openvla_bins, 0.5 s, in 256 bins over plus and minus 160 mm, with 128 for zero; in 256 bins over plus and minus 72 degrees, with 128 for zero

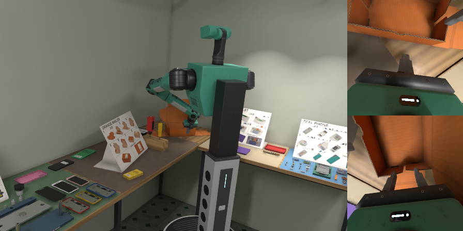R 166 76 2492, -17 96 24, -28 -28 92, 49. L 115 135 2346, -18 74 65, 96 -1 28, 0. Base. Camera 801, 7 -96 -26

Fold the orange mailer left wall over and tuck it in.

127 128 128 128 128 128 121 14 126 122 104 128 120 1 128 128 128
